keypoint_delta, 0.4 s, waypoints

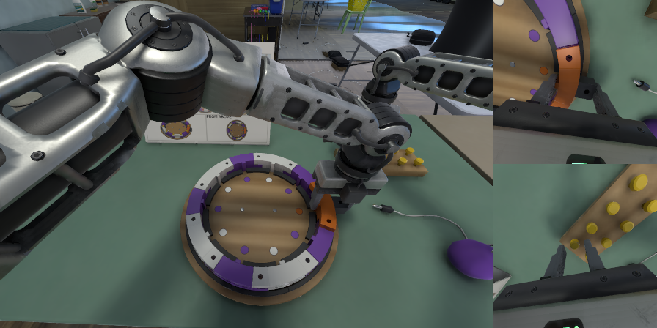R 308 348 411, 0 100 0, 81 0 -58, 35. L 191 372 221, 1 100 0, 100 -1 -3, 64. Base. Head 2 47. Camera 417, 0 73 68, 100 0 0

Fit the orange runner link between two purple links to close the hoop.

R500500500500499500499499499 L500511500489501499509500500 B500500500 E500500
